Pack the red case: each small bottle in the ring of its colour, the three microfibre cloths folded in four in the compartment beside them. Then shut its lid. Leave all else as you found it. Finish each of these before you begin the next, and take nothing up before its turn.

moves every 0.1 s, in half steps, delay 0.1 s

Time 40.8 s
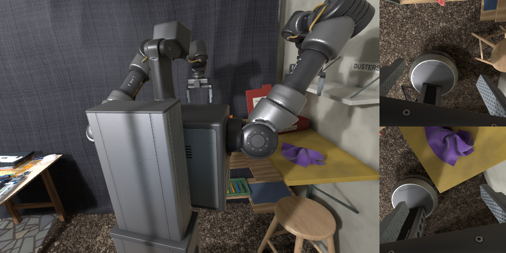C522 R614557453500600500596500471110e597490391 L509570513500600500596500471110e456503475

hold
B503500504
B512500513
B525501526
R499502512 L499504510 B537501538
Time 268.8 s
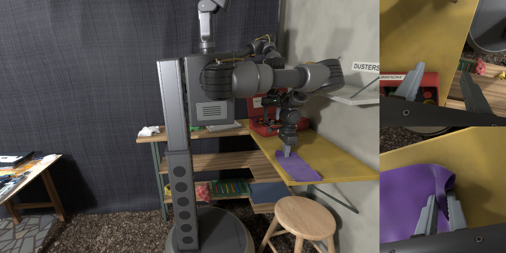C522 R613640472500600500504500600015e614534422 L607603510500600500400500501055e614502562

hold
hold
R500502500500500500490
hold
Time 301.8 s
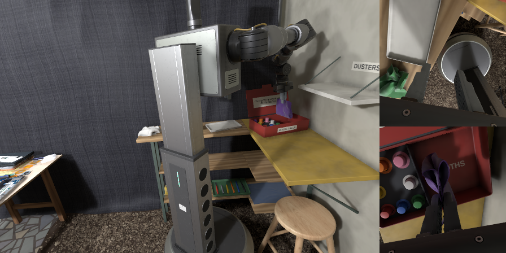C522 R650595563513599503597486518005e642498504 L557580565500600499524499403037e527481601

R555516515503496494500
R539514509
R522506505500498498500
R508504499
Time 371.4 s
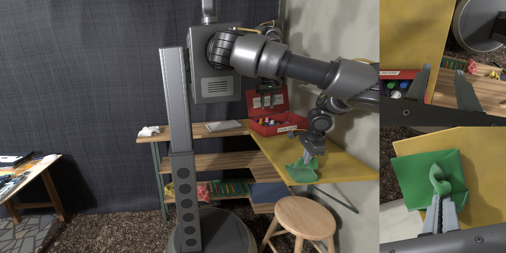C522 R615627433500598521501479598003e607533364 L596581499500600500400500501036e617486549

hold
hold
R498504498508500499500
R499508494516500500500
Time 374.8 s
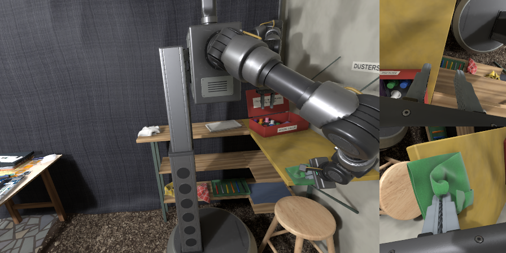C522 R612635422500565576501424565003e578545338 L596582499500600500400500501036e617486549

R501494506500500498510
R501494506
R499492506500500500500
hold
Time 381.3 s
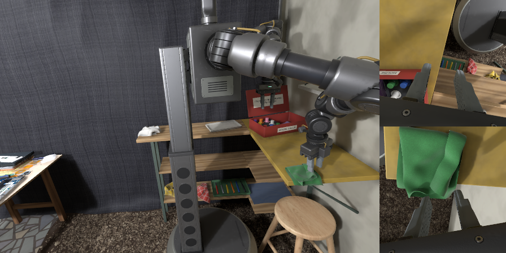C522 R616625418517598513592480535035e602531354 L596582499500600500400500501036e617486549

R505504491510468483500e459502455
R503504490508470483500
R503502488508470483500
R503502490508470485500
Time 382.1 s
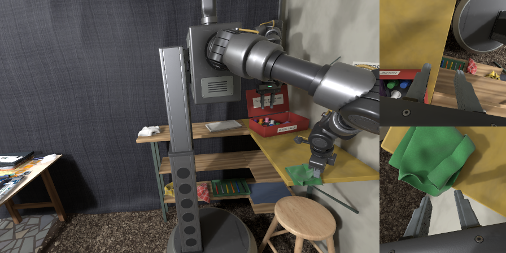C522 R618626414528590534562456565035e585533337 L596582499500600500400500501036e617486549

R503508492514472488500
R503510494519472490500
R505514495521472490500
R505516495523474491500
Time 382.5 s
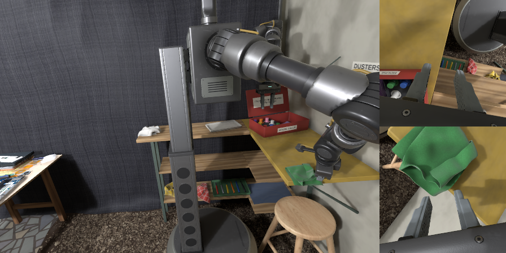C522 R618628413527583549544445571035e578534333 L595582499500600500400500501036e617486549

R505516495523474493500
R503516494523474493500
R504514497523474493500
R503516494523474493500
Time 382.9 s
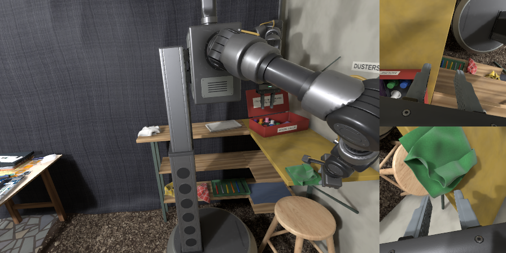C522 R619632412520573566527431568035e575536332 L595581499500600500400500501036e617486549

R503516494521474492500
R503516494521474492500
R502514496523474493500
R503514494523476493500
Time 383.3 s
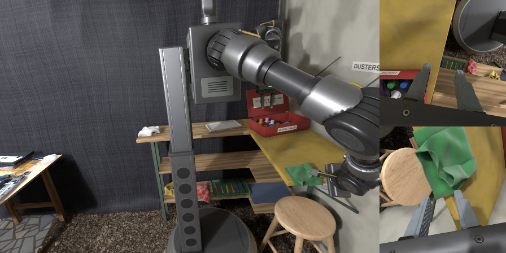C522 R620635410510561579511421560035e577540335 L595581499500600500400500501036e617486549

R502512496519480494500
R500510496513484495500
hold
hold
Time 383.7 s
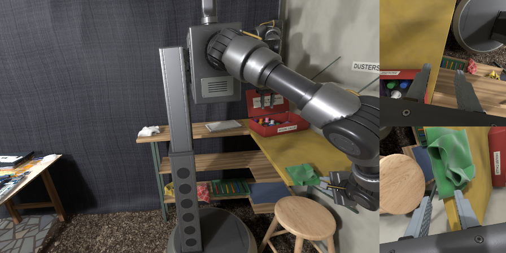C522 R620637409501550586500414550035e580546340 L596582499500600500400500501036e617486549

R500498502500500500500
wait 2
R500500500
hold
R500502504
R501506508500500500497
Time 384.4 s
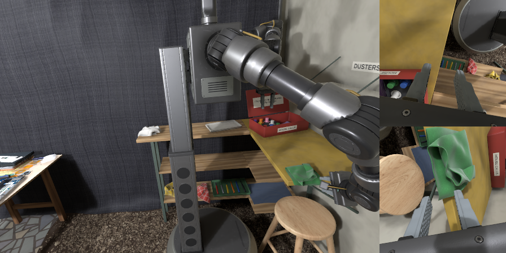C522 R621637410501550586500414550035e580546340 L596582499500600500400500501036e617486549

R503508512
R502510516
R502512518500500500497
R500512518
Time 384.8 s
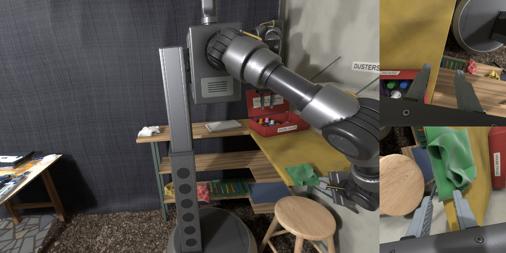C522 R621638412501550587500413550032e581548342 L596582499500600500400500501036e617486549

R500510514
R501508510
R501504506
hold
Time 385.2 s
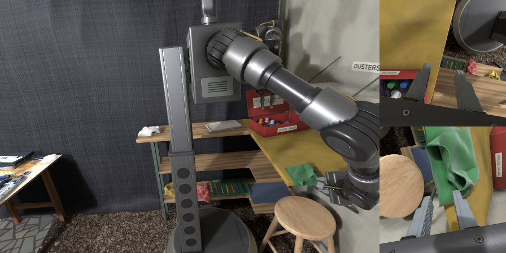C522 R621641415501550587500413550031e582550344 L595582499500600500400500501036e617486549

hold
hold
R500500500500500500491
hold
hold
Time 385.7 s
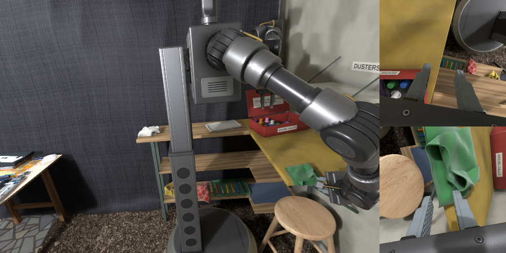C522 R621641415501550586500414550029e582550344 L595582499500600500400500501036e617486549

hold
R500498500500500500492
hold
hold
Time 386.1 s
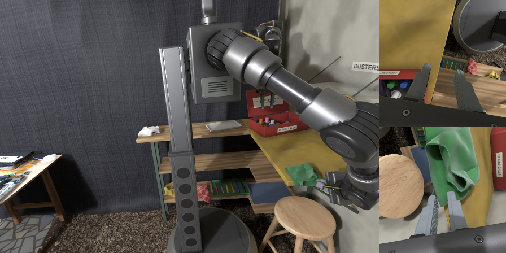C522 R621641415501550587500413550014e582550344 L596582499500600500400500501036e617486549

hold
R500500500500500500494
hold
hold
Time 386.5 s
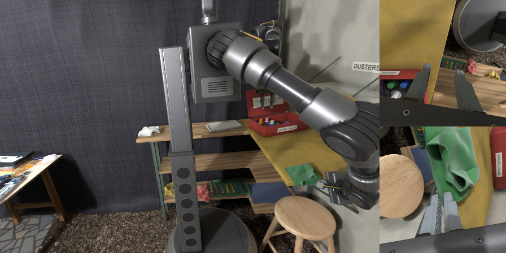C522 R621641415501550587500413550007e582550344 L596582499500600500400500501036e617486549

hold
R500500500500500500495
hold
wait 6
R499492506494500501500
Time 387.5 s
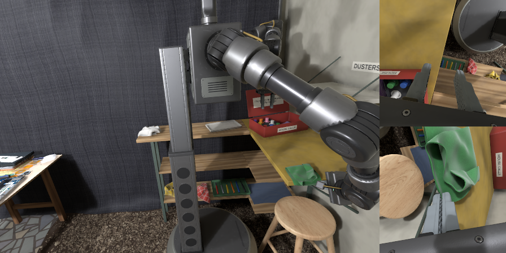C522 R621641415501550587500413550002e582550344 L596582499500600500400500501036e617486549

R499482510488500501500
R498470516480500500500e518452484
R496464520476500501500
R497458522472500501500
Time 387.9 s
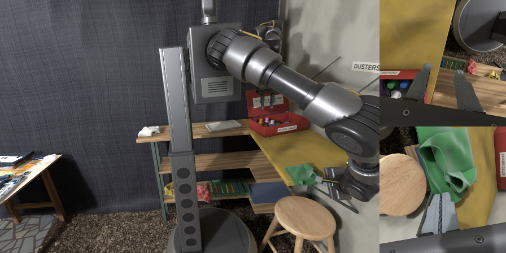C522 R621638417501557582501418557002e584545342 L596582499500600500400500501036e617486549

R498458520470500500500
R497456522471502503500
R497454524471506503500
R497450526473514505500
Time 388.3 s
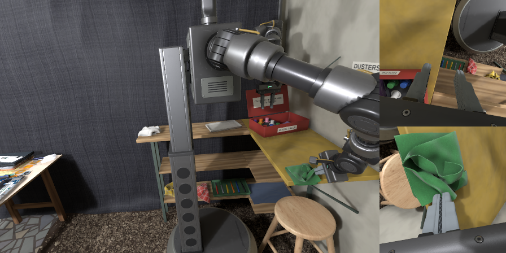C522 R620629421502572570502430572002e588534340 L596582499500600500400500501036e617486549

R496446530473520505500
R496446530473524507500
R496446532473524507500
R496446532473524507500
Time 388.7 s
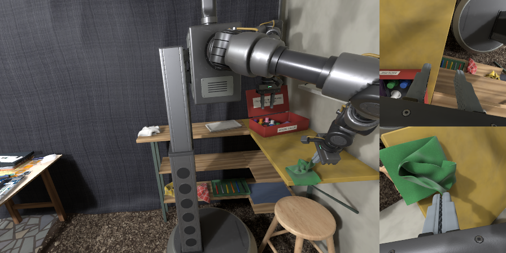C522 R620619427507584554514446583002e592526342 L595582499500600500400500501036e617486549

R496446532473524507500e562448556
R494446530473524507500
R495446528473524507500
R497446526477526507500
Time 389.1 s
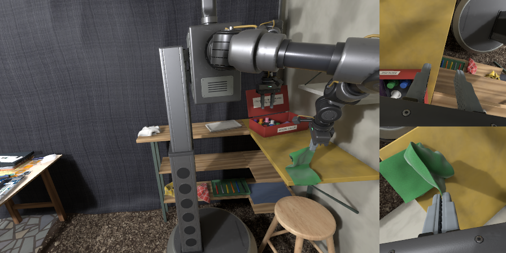C522 R619608433511593536531462587002e603517352 L596581499500600500400500501036e617486549

R499446524481528508500
R498448520487532508500
R498450518491534509500
R498450516495536509500
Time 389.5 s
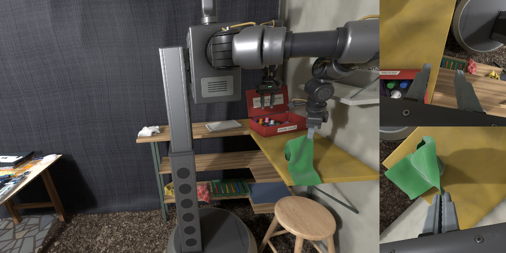C522 R618597437512597522549475583002e613506366 L596582499500600500400500501036e617486549

R500450516495536509500
R500450516495536509500e512446538
R500448516495536507500e509446539
R500448516495534507500e506450537
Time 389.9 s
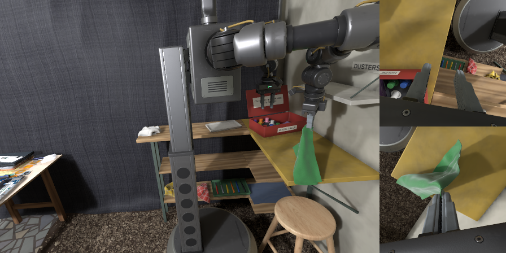C522 R618586441511598515570482569002e616496374 L596582499500600500400500501036e617486549

R498450516495534507500e504454531
R500450514495536507500e501452528
R500448514497536508500
R500448514495536509500
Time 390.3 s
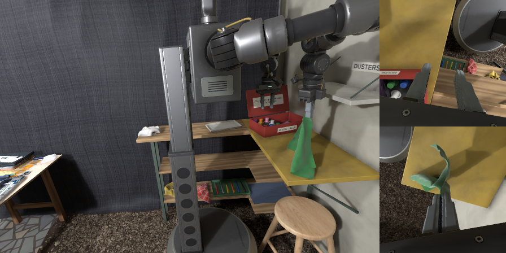C522 R618576444509599509586487550002e617485381 L596582499500600500400500501036e617486549

R500448516495536509500e492442531
R498450516495536507500e488434533
R498448516495536507500e486442529
R498448516495534507500e489458523
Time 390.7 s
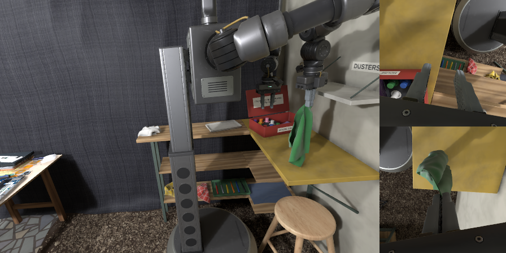C522 R618565447505600504596494527002e615474387 L596582499500600500400500501036e617486549

R500450514497532508500e489464521
R501458512497528506500e490466517
R499470510498522504500e490470515
R499486506e493482511
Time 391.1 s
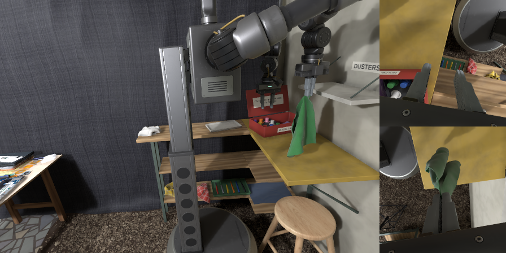C522 R618555450501600501600499504002e613466391 L596581499500600500400500501036e617486549

R500494502500504502500
hold
hold
hold
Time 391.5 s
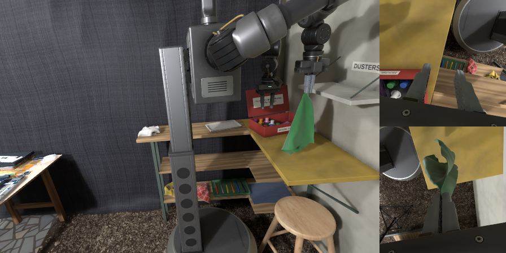C522 R618553450500600500600500499002e612464393 L595582499500600500400500501036e617486549

hold
hold
hold
hold
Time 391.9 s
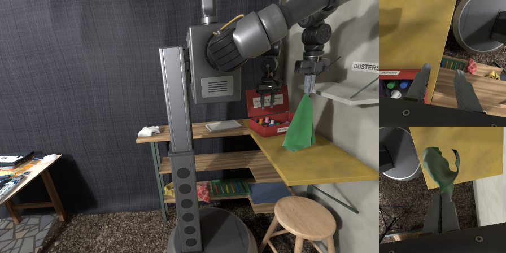C522 R618553450500600500600500499002e612464392 L596582499500600500400500501036e617486549

hold
hold
hold
hold
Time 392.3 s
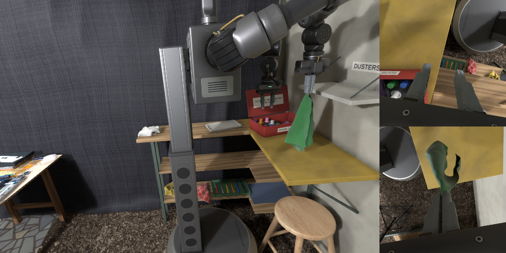C522 R618553450500600500600500499002e612464392 L596582499500600500400500501036e617486549

hold
hold
hold
hold
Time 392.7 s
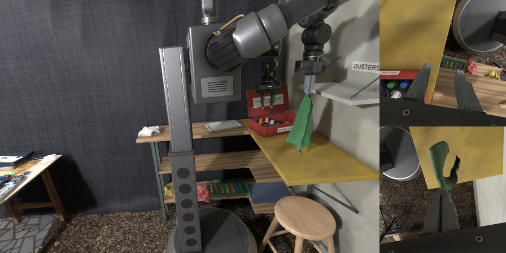C522 R618553450500600500600500499002e612464392 L596582499500600500400500501036e617486549

hold
hold
hold
hold
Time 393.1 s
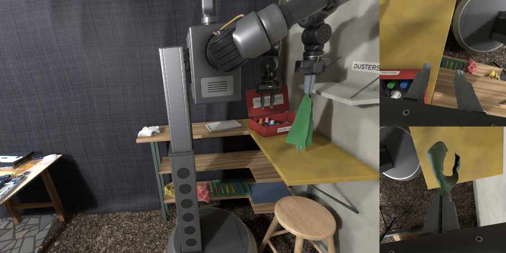C522 R618553450500600500600500499002e612464392 L596582499500600500400500501036e617486549

hold
hold
hold
hold
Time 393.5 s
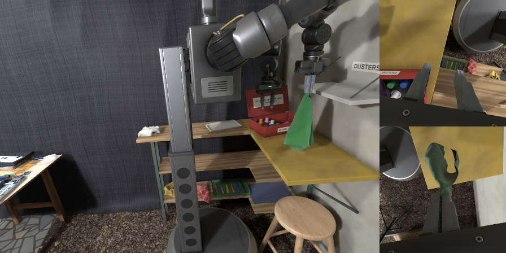C522 R618553450500600500600500499002e612464392 L596582499500600500400500501036e617486549

hold
hold
hold
hold
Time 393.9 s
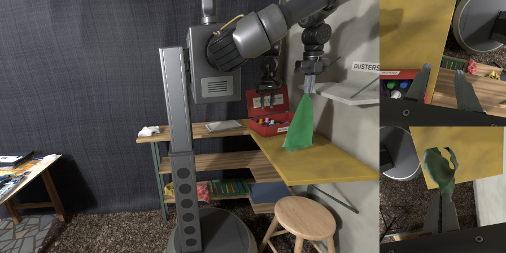C522 R618553450500600500600500499002e612464392 L596582499500600500400500501036e617486549

hold
hold
hold
hold
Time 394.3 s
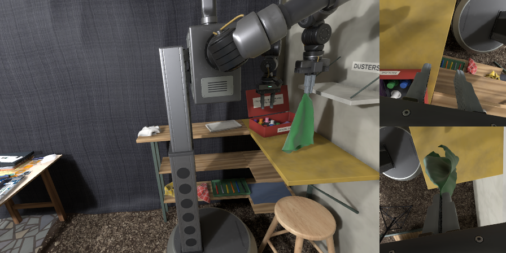C522 R618553450500600500600500499002e612464392 L596582499500600500400500501036e617486549

hold
hold
hold
hold
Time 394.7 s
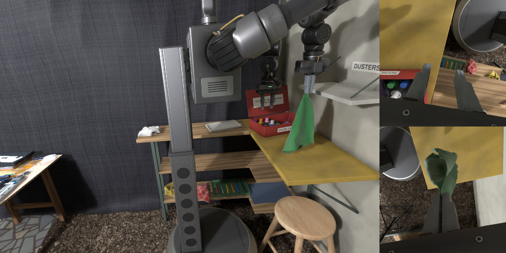C522 R618553450500600500600500499002e612464392 L596582499500600500400500501036e617486549

hold
hold
hold
hold
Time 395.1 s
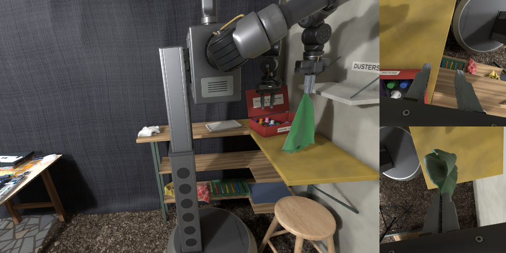C522 R618553450500600500600500499002e612464392 L596582499500600500400500501036e617486549

hold
hold
hold
hold
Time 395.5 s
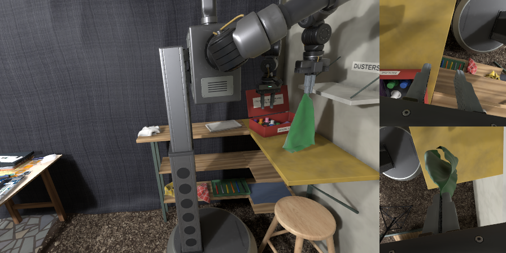C522 R618553450500600500600500499002e612464392 L596582499500600500400500501036e617486549

hold
hold
hold
hold
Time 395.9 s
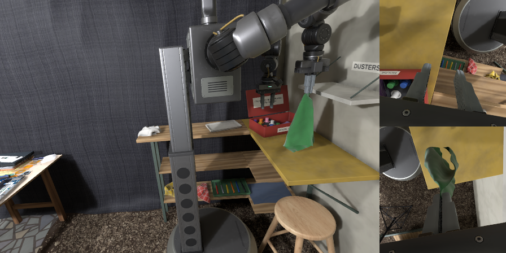C522 R618553450500600500600500499002e612464392 L596582499500600500400500501036e617486549

hold
hold
hold
hold
